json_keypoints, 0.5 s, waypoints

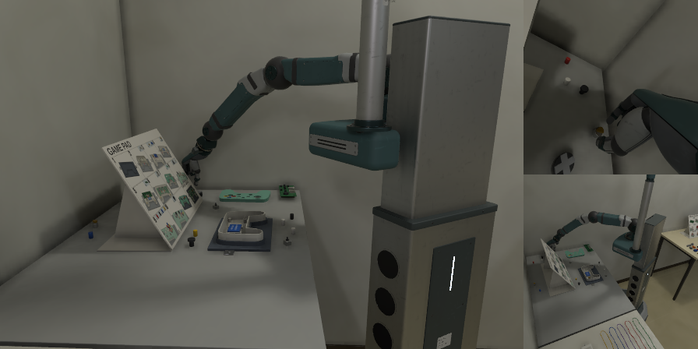R 732 346 823, 1 -1 -100, 89 45 1, 16, tips 15 25 124, 15 68 125, 7 44 74. Base. Camera -649 697 1178, 88 -42 -23, -43 -90 -1
{"arm": {"points": [731.2, 347.3, 943.1, 716.4, 338.2, 823.0, 748.6, 354.6, 823.2], "thumb": [15.1, 24.8, 124.3], "index": [15.4, 68.1, 125.3], "middle": [6.6, 43.8, 74.5]}, "base": [0.0, 0.0, 0.000]}

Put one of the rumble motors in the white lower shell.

{"arm": {"points": [733.9, 348.3, 919.2, 719.4, 339.3, 799.1, 751.4, 355.6, 799.4], "thumb": [14.9, 24.2, 124.2], "index": [15.3, 68.2, 125.3], "middle": [6.5, 43.9, 74.1]}}
